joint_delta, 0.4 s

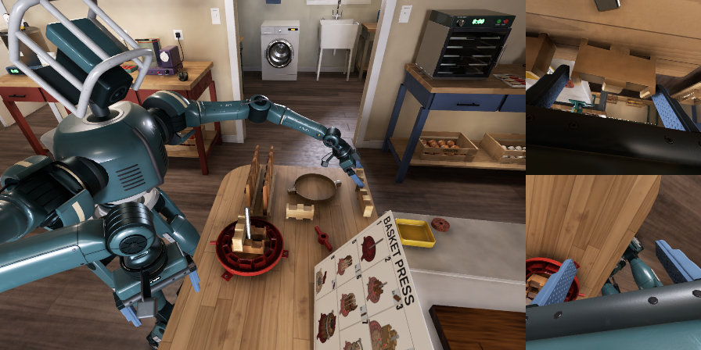R joints 134 61 -124 118 -70 85 85, 385 -272 1003, 1 1 -100, -57 -82 -1, 106. L joints 85 45 -112 42 -77 31 6, 695 498 839, 63 9 -77, -14 99 0, 110. Torso joints 342. Base. Camera 665 -440 1504, -31 73 -61, 93 38 -2

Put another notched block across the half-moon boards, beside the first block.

L485494504490504489494500 B500500500
